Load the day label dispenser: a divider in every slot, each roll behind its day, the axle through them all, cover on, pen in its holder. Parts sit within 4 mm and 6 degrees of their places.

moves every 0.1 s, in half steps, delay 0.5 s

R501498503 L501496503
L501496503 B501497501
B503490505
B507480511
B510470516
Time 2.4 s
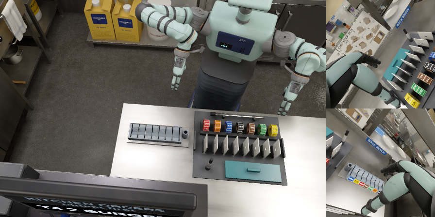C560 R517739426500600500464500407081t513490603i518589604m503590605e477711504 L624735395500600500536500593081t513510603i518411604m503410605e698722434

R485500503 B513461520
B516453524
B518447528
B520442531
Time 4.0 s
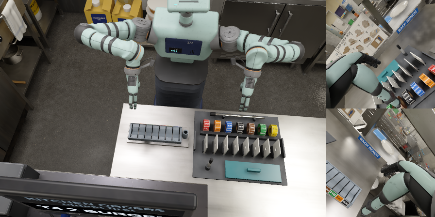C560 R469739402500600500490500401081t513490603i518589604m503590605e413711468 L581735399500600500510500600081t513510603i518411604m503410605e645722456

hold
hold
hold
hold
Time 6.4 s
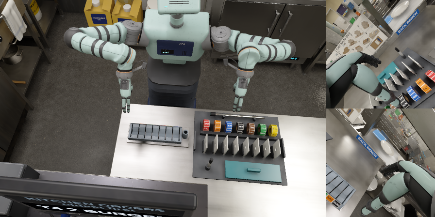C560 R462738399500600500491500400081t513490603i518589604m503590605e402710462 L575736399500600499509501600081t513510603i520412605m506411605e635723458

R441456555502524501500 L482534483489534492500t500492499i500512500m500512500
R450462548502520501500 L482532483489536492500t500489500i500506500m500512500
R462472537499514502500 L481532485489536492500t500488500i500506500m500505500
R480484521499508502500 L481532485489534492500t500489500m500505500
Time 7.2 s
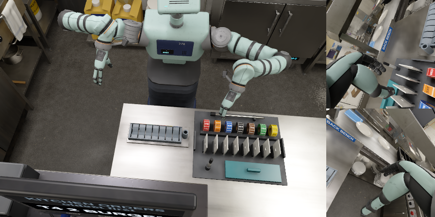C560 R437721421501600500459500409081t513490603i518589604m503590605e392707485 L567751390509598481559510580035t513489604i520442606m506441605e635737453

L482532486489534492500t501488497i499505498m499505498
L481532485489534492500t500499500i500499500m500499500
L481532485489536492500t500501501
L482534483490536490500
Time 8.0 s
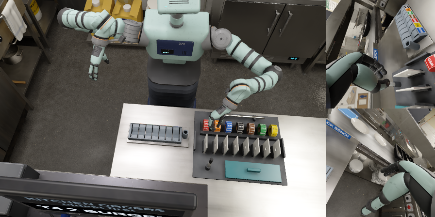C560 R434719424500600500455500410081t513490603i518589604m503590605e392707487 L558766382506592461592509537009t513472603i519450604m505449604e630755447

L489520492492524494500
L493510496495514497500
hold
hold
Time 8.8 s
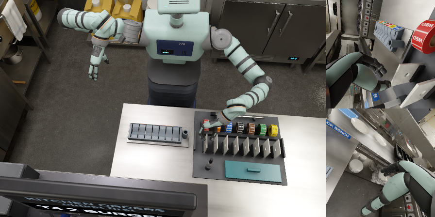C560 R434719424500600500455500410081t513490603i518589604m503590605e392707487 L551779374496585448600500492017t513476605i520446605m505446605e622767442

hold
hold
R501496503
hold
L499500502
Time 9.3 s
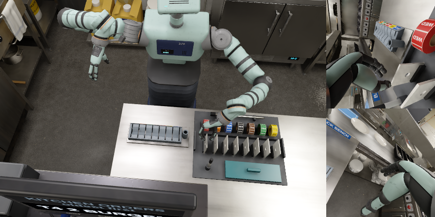C560 R434719424500600500455500410081t513490603i518589604m503590605e392707487 L551779374496585448600500492017t513476605i520446605m505446605e622767442

L501516503
L503532504t500496500i500503500m500502500
L503538504t500494500i500505500m500504500
L501534503t500494500i500505500m500504500
L501518503t500495500i500505500m500505500
L501504503t500495500i500505500m500505500
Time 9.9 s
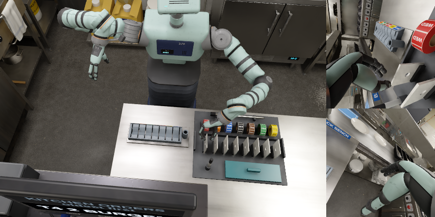C560 R434719424500600500455500410081t513490603i518589604m503590605e392706488 L551779374496585448600500492017t513476605i520446605m505446605e622767442

Lt500495500i500505500m500505500
Lt500495500i500506500m500505500
Lt500498499i500502499m500501500
Lt500493497i499503498m500502498
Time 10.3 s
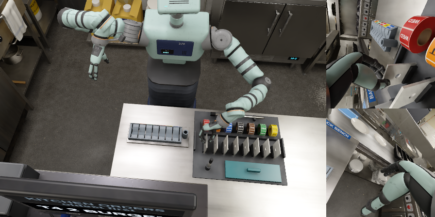C560 R434719424500600500455500410081t513490603i518589604m503590605e392706488 L551787374495585448600500492009t513471605i520450605m505449605e622771444

L502494501t501488495i498505497m499503497
L500472500t501485494i498506497m499505497
L499444502t501487495
L500420504501500498500i499507498
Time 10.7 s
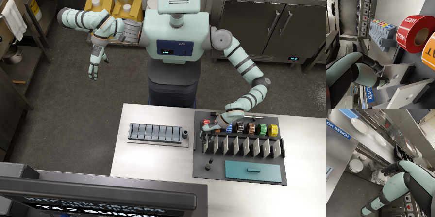C560 R434719424500600500455500410081t513490603i518589604m503590605e392706488 L551788375495585448600500492001t513468605i520454606m506454606e622772445

L498406504
L491404504
L478414507e478456473
L447444510502500501500
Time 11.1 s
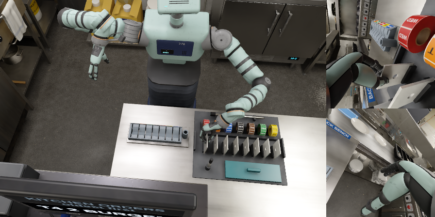C560 R434719424500600500455500410081t513490603i518589604m503590605e392706488 L551786374496585448600500492000t513466604i520454605m505454605e622770444

L417476515504500500500
L401492520504500500500
L396498522504500500500
L394498521504500500500
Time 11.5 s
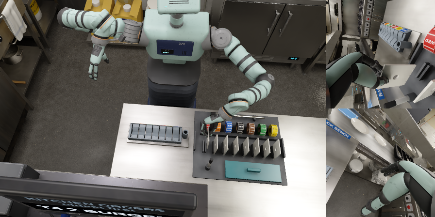C560 R434719424500600500455500410081t513490603i518589604m503590605e392706488 L550767375496586448600500492000t513466604i521455606m505454605e622758440

L396498522504500500500
L396500522506500501500
L396500522506500501500
L397498523504500500500
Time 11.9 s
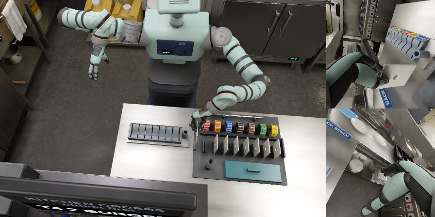C560 R434719424500600500455500410081t513490603i518589604m503590605e392706488 L534760377497587451600499492000t513466604i521455606m505454605e612753432

L397498523504500500500e408496485
L397500520504500502500
L397500520504500502500t502488496i498507497
L396498522506500501500
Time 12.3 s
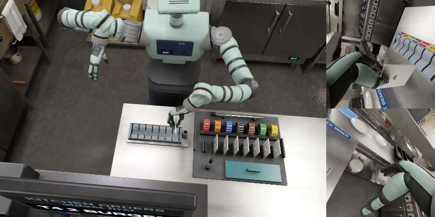C560 R434719424500600500455500410081t513490603i518589604m503590605e392706488 L511761381497589455600499493000t513466604i521455606m505454605e595750424

L400498522
L415498519504500502500
L433498515504500502500
L464498508
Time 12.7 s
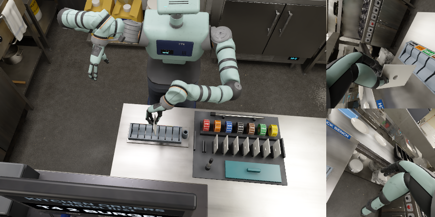C560 R434719424500600500455500410081t513490603i518589604m503590605e392707487 L487761385498591459600499493000t513466604i521455606m505454605e575748420

hold
hold
hold
hold
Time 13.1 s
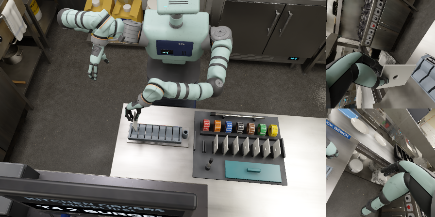C560 R434719424500600500455500410081t513490603i518589604m503590605e392707487 L465762389498593463600499493000t513467605i521455605m505454605e555744422

hold
L501520503502498505500
L502542501502496510500
L504552500502496510500
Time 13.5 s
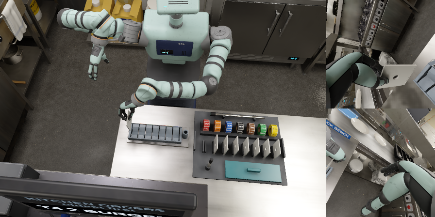C560 R434719424500600500455500410081t513490603i518589604m503590605e392706487 L460762390498593463600499493000t513467605i521455605m505454605e550743424

L505552503501498507500
L504546502
L501536503
L501526503
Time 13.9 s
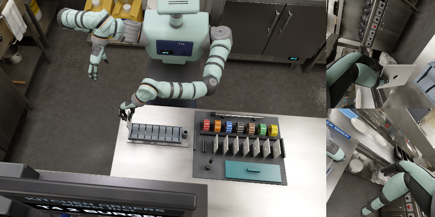C560 R434719424500600500455500410081t513490603i518589604m503590605e392707487 L460764390496593464600501494000t513467605i521455605m505454605e551745423

L503518504
L504510502
hold
hold
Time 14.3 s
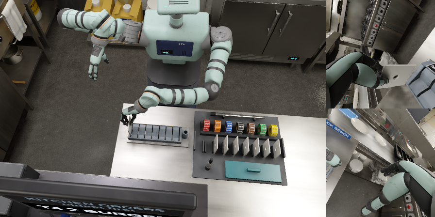C560 R434719424500600500455500410081t513490603i518589604m503590605e392707487 L460775390492593464600506495000t513467605i521455605m505454605e554754423

hold
L502502508493500501500
L503510515484500501500
L506514519478500502500i497508497
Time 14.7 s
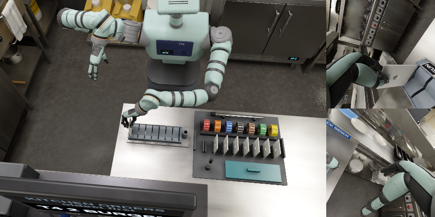C560 R434719424500600500455500410081t513490603i518589604m503590605e392707487 L460781390492593464600506495000t513467605i521455605m505454605e554758424

L506518519477500501500
L502516513486500501500
L502514505t502491497i499506498m500504498
L503508504t501497499i500502499m500501499
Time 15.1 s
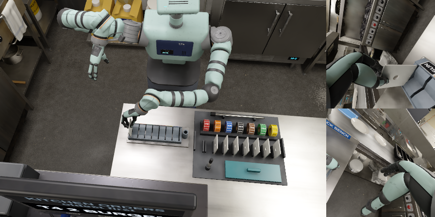C560 R434719424500600500455500410081t513490603i518589604m503590605e392707487 L460782390492591460600506495000t513467605i521455605m505454605e555758424

Lt500501500i500499500m500499500
Lt500501500i500499500m500499500
Lt500502500i500498500m500498500
L502496501t500502500i500497500m500497500
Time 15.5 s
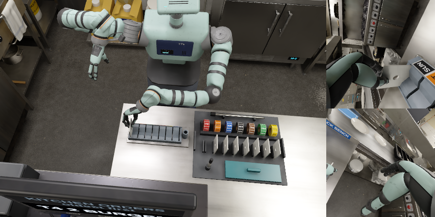C560 R434719424500600500455500410081t513490603i518589604m503590605e392707487 L460786393491586449600507494000t512467605i519455606m505454605e558763424

Lt500504500i500495500m500495500
Lm500497500
hold
hold
L503492504
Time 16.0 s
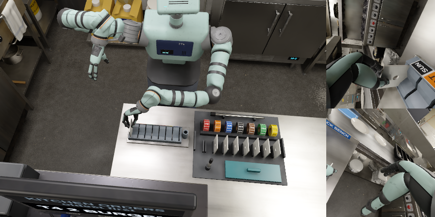C560 R434719424500600500455500410081t513490603i518589604m503590605e392707487 L460787393492586449600506494004t512469605i519453606m505452605e558764424

L504468502
L509446500t501502500i500498500m500498501
L529450497t501503500
L551468493498500499500m500498500
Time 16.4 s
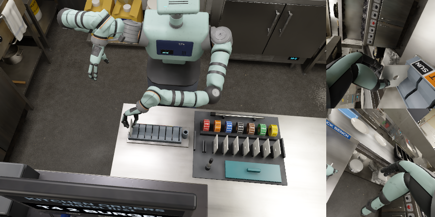C560 R434719424500600500455500410081t513490603i518589604m503590605e392707487 L460787393492586449600506494011t512473605i519449606m505448605e558763424

L577484487
L595494483
L602500482501500498500
L602500482500500496500
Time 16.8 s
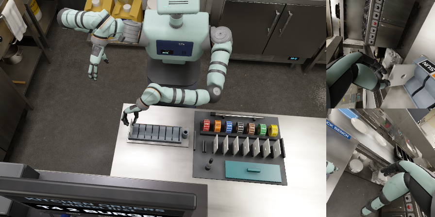C560 R434719424500600500455500410081t513490603i518589604m503590605e392707487 L461781393491586449600507494012t512473605i519448606m505448605e558760423

L602500482
L601500481
L601500481501502498500
L603500480
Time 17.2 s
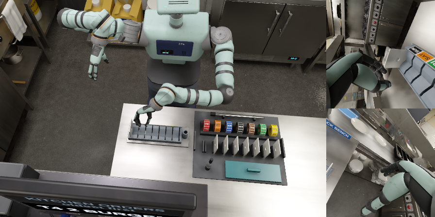C560 R434719424500600500455500410081t513490603i518589604m503590605e392707487 L476777390492585448600506494017t513476605i520447606m505446605e572759422

L603502480499500497500
L602502482500500496500
L602500482
L601500481
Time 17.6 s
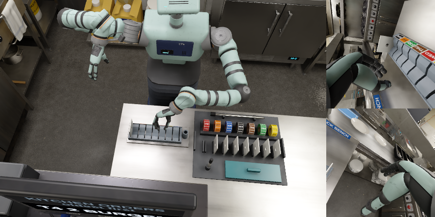C560 R434719424500600500455500410081t513490603i518589604m503590605e392707488 L498777386493585448600505494017t513476605i520447606m505446605e592760424

L600500483499500497500
L600498483e549502540
L598498482499500497500
L598500482
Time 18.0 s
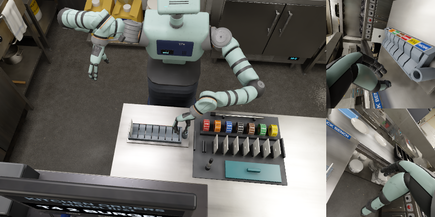C560 R434719424500600500455500410081t513490603i518589604m503590605e392707488 L521778381494585448600503493017t513476605i520447606m505446605e609760431

L585500484499500497500
L565500489
L535500494501500498500
hold
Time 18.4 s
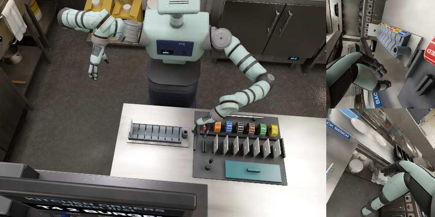C560 R434719424500600500455500410081t513490603i518589604m503590605e392707488 L543778377495585448600502493017t513476605i520447606m505446605e622760440

L499496502
hold
hold
hold
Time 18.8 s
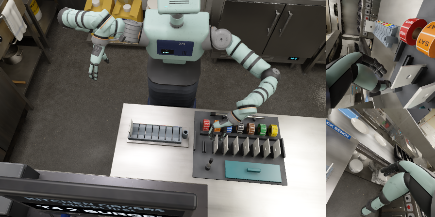C560 R434719424500600500455500410081t513490603i518589604m503590605e392707488 L563779374496585448600500492017t513476605i520447606m505446605e630759448

L501514503
L501532503t500496500i500504500m500503500
L502540501t500493500i500506500m500505500
L502536501i500506500m500505500
L503520504t500494500i500507500m500505500
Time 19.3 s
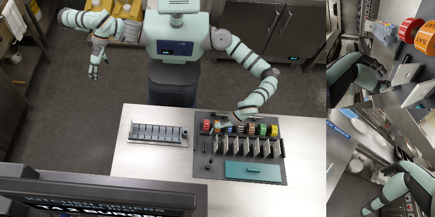C560 R434719424500600500455500410081t513490603i518589604m503590605e392706487 L563779373496585448600500492017t513476605i520447606m505446605e630759448

Lt500494500i500507500m500505500
Lt500494500m500505500
Lt500499499i500503499m500505500
L499494502t500493497i499505498m500501499
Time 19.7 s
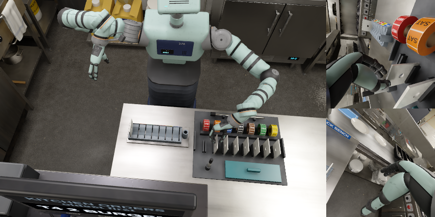C560 R434719424500600500455500410081t513490603i518589604m503590605e392706488 L563785373496585448600500492011t513473605i520450606m505449605e630762449

L499470502t501487495i499506498m500502498
L501442503t501482493i498507497m500503497
L501418503t501483494
L498402504t502485495
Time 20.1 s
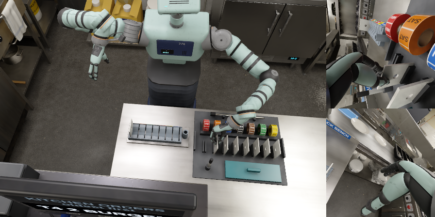C560 R434719424500600500455500410081t513490603i518589604m503590605e392706488 L563788374496585448600500492001t513468606i520455606m505454606e630763450

L488404505i499504498m499505497
L472416506
R499498502 L440448511503500499500
L412480517505500498500
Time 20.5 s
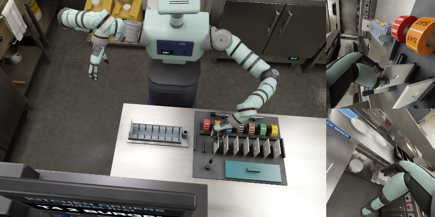C560 R434719424500600500455500410081t513490603i518589604m503590605e392706487 L563784373496585448600500492000t513469605i520457606m505456605e630760449

L397492520506500501500t505485495
L391496522504500500500
L391498522504500500500
L393500522504500500500
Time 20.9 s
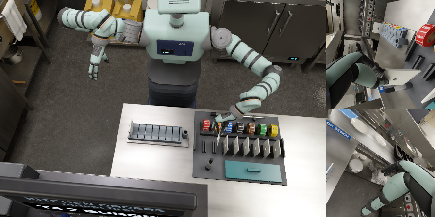C560 R434719424500600500455500410081t513490603i518589604m503590605e392706488 L560762374496585448600500492000t511468605i520459605m506454605e628750444

L393500522504500500500
L393498522506500501500
L394498521
L394500521504500502500
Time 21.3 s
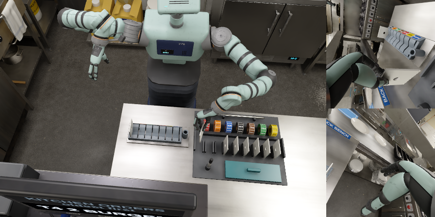C560 R434719424500600500455500410081t513490603i518589604m503590605e392707487 L539760377497588452600499493000t511468605i520459605m505454605e617747435

L394500521506500501500
L394498521506500501500
L394498521504500500500
L396498522504500502500t505484495
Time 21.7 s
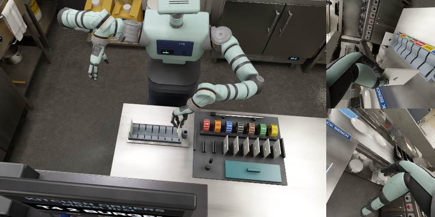C560 R434719424500600500455500410081t513490603i518589604m503590605e392706488 L518761381498589455600499493000t512468605i520459605m505454605e601745426

L411498518504500502500
L432498514504502502500
L464498508
L493498505499500502500
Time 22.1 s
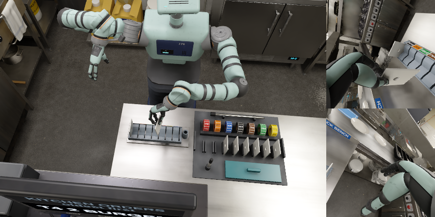C560 R434719424500600500455500410081t513490603i518589604m503590605e392706488 L493761385498591459600499493000t512468605i520459605m505454605e580742421

hold
hold
L502496501t505484494
hold
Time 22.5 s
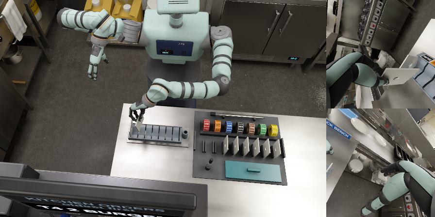C560 R434719424500600500455500410081t513490603i518589604m503590605e392706487 L470762389498593463600499493000t512468605i520458605m505454605e561740421

L502502501502496501500
L502510501501486503500
L502518501502480505500
L502522501503476506500
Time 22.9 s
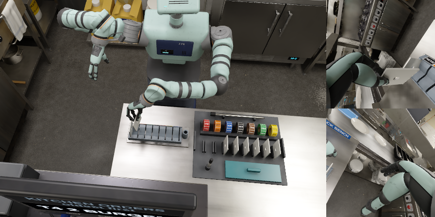C560 R434719424500600500455500410081t513490603i518589604m503590605e392706487 L469762389497593463600500493000t512468605i520458605m505454605e560740421

L501530503502476505500
L501538503501482503500
L501542503501488503500
L504542502
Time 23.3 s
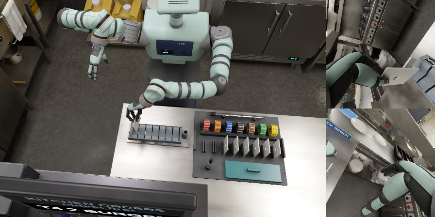C560 R434719424500600500455500410081t513490603i518589604m503590605e392706488 L468763389498593463600501498000t512467605i520458606m505454605e560740421

L504538502
L503528504t506484493m499506497
L503516504
L502504501
